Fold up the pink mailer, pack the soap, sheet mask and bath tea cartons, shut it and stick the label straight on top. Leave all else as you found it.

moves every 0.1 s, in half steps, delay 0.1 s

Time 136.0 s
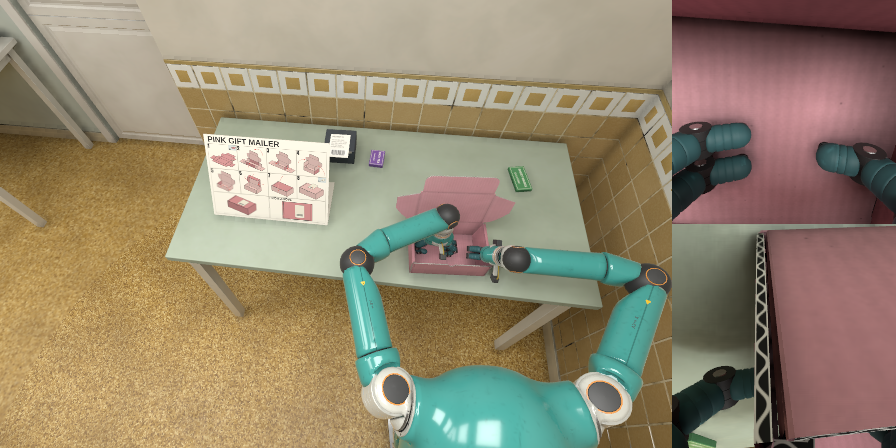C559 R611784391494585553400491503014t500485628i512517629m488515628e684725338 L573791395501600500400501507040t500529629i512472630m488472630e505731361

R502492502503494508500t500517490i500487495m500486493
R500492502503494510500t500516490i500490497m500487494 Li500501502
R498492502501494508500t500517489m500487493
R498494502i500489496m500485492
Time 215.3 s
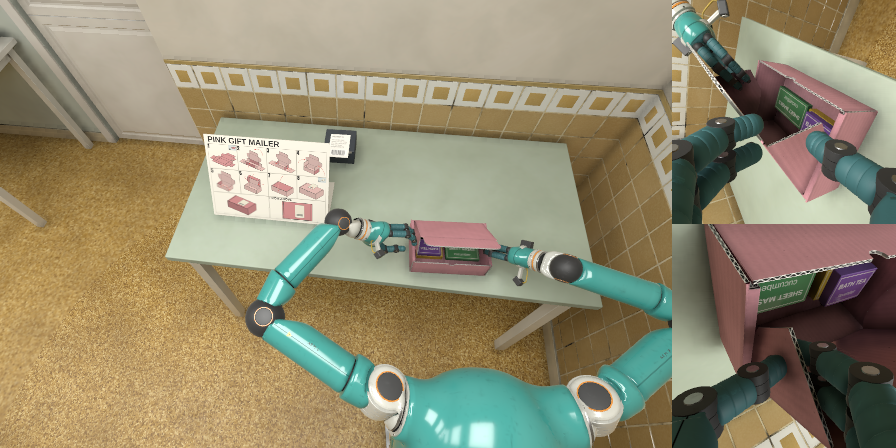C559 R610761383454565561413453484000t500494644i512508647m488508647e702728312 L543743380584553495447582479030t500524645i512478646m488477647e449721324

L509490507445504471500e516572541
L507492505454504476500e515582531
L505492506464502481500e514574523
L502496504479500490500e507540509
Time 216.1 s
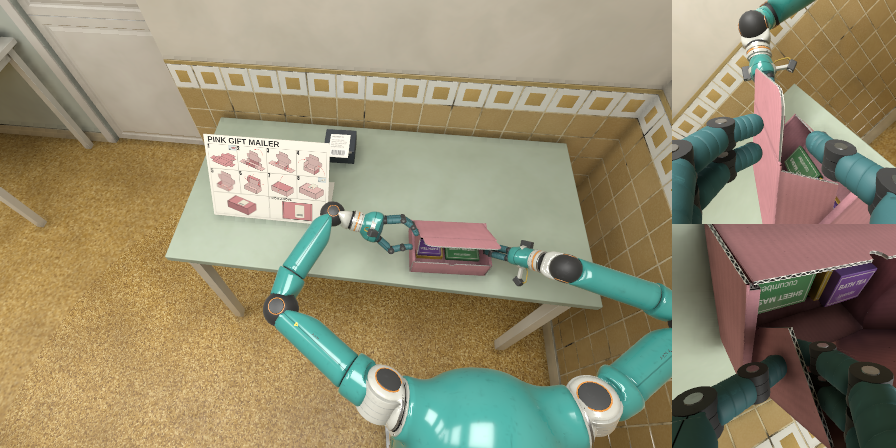C559 R609761383454565561413453484000t500494644i512508647m488508647e702728312 L545739382594520473467572438030t500524645i512478646m488477647e454740334

hold
hold
L498500500
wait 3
L526504496t500498500i500501500m500502500e509520509
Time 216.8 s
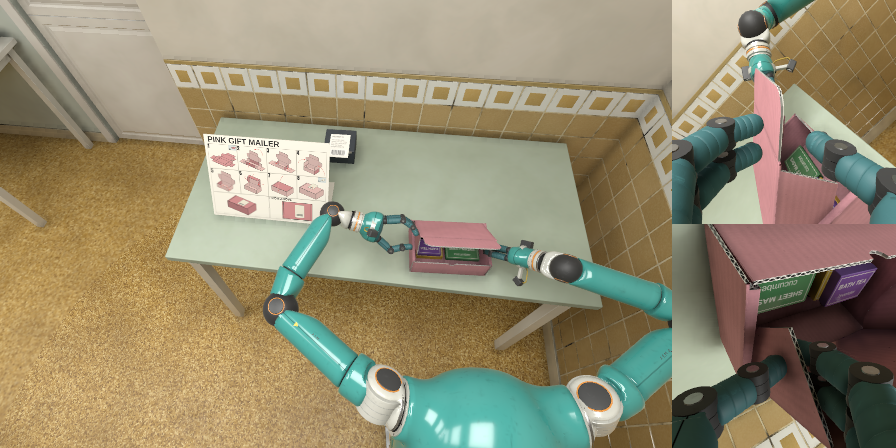C559 R609761383454565561413453484000t500494644i512508647m488508647e702728312 L545739382594520473467572438030t500524645i512478646m488477647e454740334

Rt500506498i500485492m500485493 L549506491t500491497i500506498m500507498e520538520
Rt500502500i500495498m500495498 L554506493t500495500i500504500m500505500e522538520
Rt500499500i500501500m500501500 L546504494t500497501i500504501m500504501e517528514
Rt500497500i500502500m500502500 L526502496500500498500t500499502i500502501m500503501
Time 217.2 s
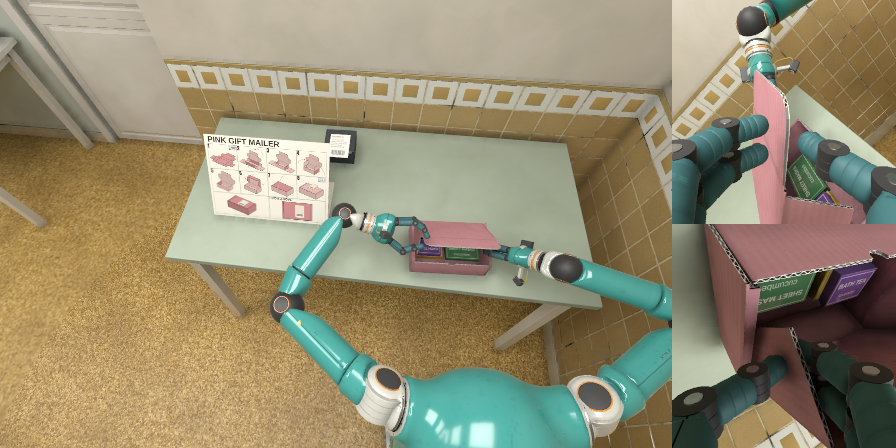C559 R610761384453565561413453484000t500494644i512509648m488509647e702728312 L555740380594520473467572439020t500519644i512481646m488482646e457746337

Rt500496500i500502499m500503499 L508502499t500496500i500504500m500505500
Rt500495500i500503499m500503499 L500500500t500495500i500505500m500506500
Rt500490501i500507499m500507499 Lt500495500i500505500m500505500
Rt500489502m500505500 Lt500495500i500505500m500500499
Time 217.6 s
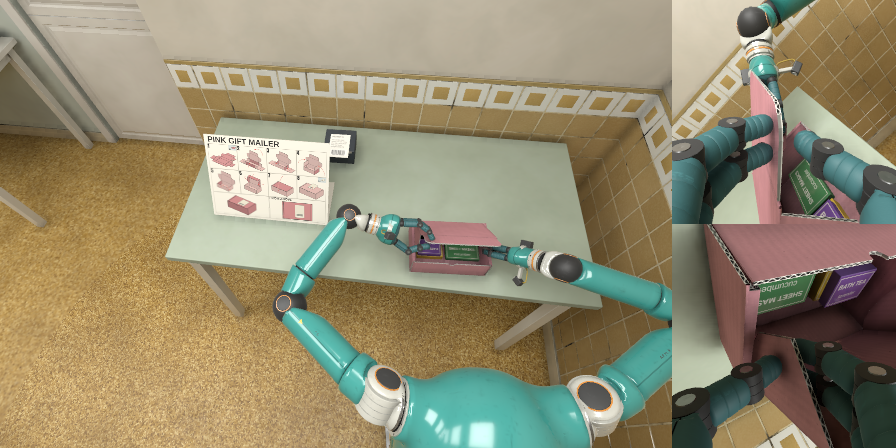C559 R609761384453565560413453484006t500489644i512512647m488512647e702728312 L557740380594519473468572438013t500515645i512485647m488486647e459748338

R500498498t500490502i500504500 Lt500495500i500505500m500499499
R501492486 Lt500495500i500501500
R503484472t500501500 Lt500495500
R510476457t500503500 Li500502499
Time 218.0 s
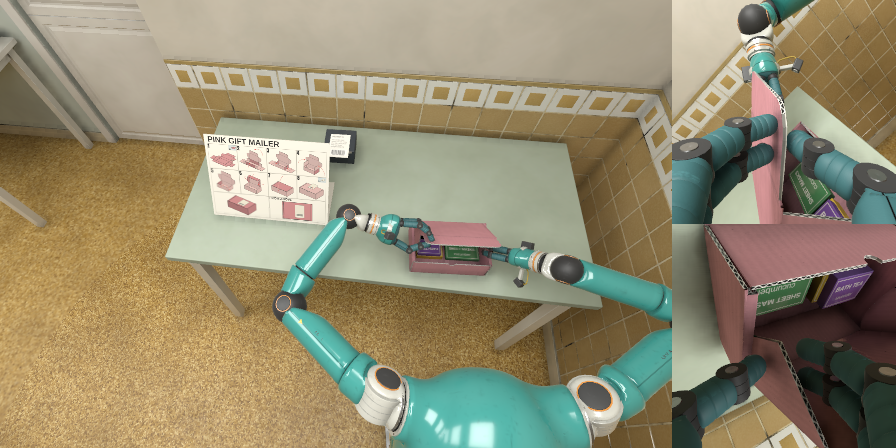C559 R610760381453565560413453484021t500478646i512517647m488516647e702727311 L557740380594519473468572438006t500509646i512487647m488485646e459748338

R521470450t500498500i500506500m500506500 Lt500493496i500509497m500506498
R554468457t500496500 Lt500486492i500515494m500513495
R580472472498498500500t500497500i500504500m500504500 Lt500481488i500520491m500517493
R559486506492498503500t500491500i500509500m500510500 Lm500514494
